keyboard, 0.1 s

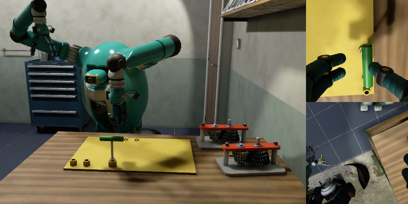R -562 106 1424, 0 100 0, 90 0 -44, 126, tips 0 -75 146, 12 74 147, -12 74 147. L -128 340 986, 0 100 0, -18 0 -98, 32, tips 0 25 145, 12 -24 146, -12 -24 147. Base. Camera 507, 0 24 97, 100 -1 0

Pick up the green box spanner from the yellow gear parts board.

L> a8 f3 s5 q2
